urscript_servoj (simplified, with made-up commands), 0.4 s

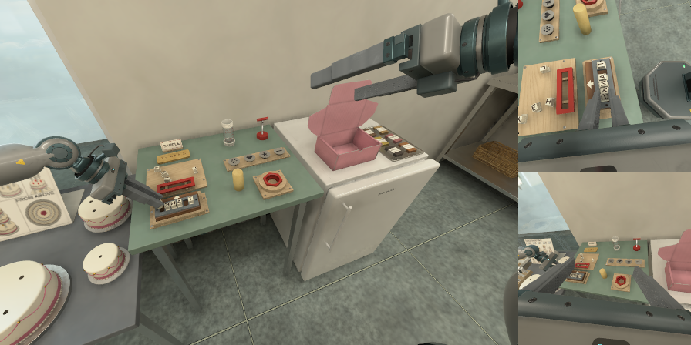R joints 76 61 -21 140 -92 88 66, 496 -238 432, 73 47 -50, 32 -88 -35, 128. L joints 95 57 -106 105 -69 51 -42, 601 218 83, 9 -54 -84, -99 -17 0, 18. Torso joints 694. Base. Camera 137 -15 575, 73 -13 -67, -18 -98 0
right: servoj([1.3224, 1.0637, -0.3592, 2.4517, -1.6091, 1.5328, 1.1597])
right: rq_move(0)
left: servoj([1.6586, 0.9906, -1.8495, 1.8395, -1.1995, 0.8951, -0.7295])
left: rq_move(219)
set_torso([0.694])
set_base([0.000, 0.000, 0.0000])

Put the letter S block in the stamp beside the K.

left: servoj([1.6472, 0.9880, -1.8557, 1.8391, -1.2122, 0.8762, -0.7248])
left: rq_move(225)
set_base([0.000, 0.000, -0.0002])
